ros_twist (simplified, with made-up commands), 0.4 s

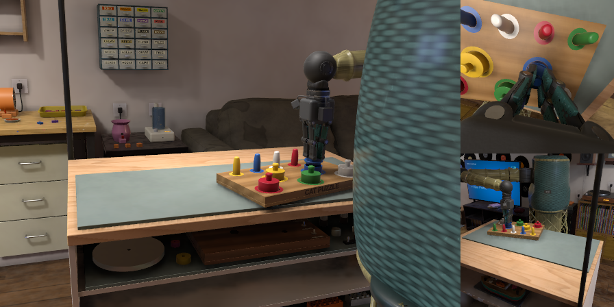R 554 -255 96, 0 0 -100, -23 -97 0, 14. Camera -240 675 380, 76 -61 -24, -62 -79 2

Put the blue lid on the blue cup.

twist: {linear: {x: 0.001, y: -0.001, z: -0.031}, angular: {x: 0.00, y: 0.00, z: 0.00}}
gripper: {position: 0.000}
